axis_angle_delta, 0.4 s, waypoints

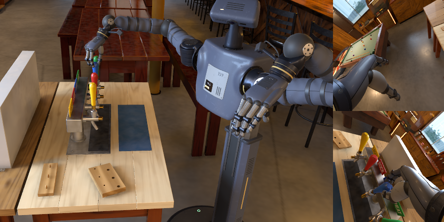R 374 -616 332, 2 -1 -100, 97 25 2, 23, tips 15 27 124, 23 65 125, 6 64 125, -10 43 56, -22 42 51. L 403 440 529, 0 0 -100, -100 0 0, 96, tips 15 12 123, 21 -106 124, 4 -106 125, -13 -107 122, -28 -104 102. Base. Camera 1055 953 969, -52 -71 -47, -82 56 6

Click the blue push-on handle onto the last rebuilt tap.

right position: 0.0 0.0 -0.5; gripper: 0.9; thumb: 0.0 1.7 -0.5; index: -0.1 -0.9 -0.2; middle: 0.0 -0.9 -0.3; ring: 0.0 0.0 0.0; little: 0.0 0.0 0.0
left position: 0.0 0.0 0.0
base: 0.0 0.0 0.0
